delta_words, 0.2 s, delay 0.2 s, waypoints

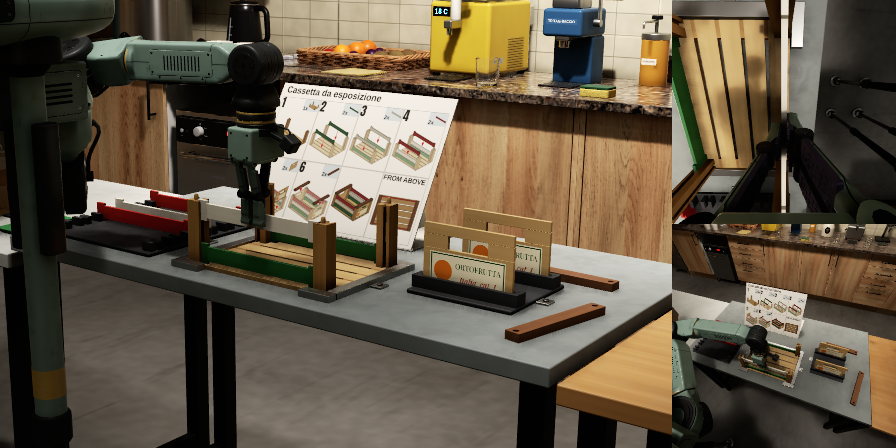R -127 419 1789, 0 100 1, -60 1 -80, 5. Base. Camera 522, 0 24 97, 100 -1 0

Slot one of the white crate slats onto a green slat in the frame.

R down 37 tipnear 1 close 5 B500500500
